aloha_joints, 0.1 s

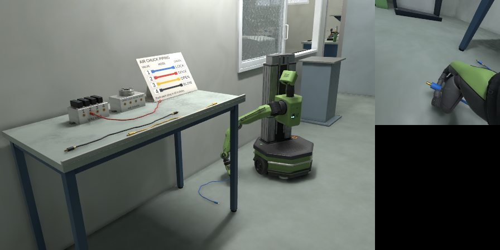R joints -56 51 60 35 78, 63 -521 41, 4 33 -94, 95 -32 -7, 3, tips 18 34 106, 19 59 108, 6 44 63, -10 42 56. Torso joints 78. Base. Camera 2125 -1669 1343, -89 32 -32, 35 94 -4
[-0.979, 0.893, 1.045, 0.615, 1.357, 0.03, 0.018, 0.034, 0.106, 0.019, 0.059, 0.108, 0.006, 0.044, 0.063, -0.010, 0.042, 0.056, 0.078, 0.000, 0.000, 0.000]

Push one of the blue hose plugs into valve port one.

[-0.979, 0.894, 1.044, 0.617, 1.358, 0.00, 0.018, 0.040, 0.104, 0.020, 0.053, 0.105, 0.006, 0.044, 0.063, -0.010, 0.041, 0.057, 0.094, 0.000, 0.000, 0.000]
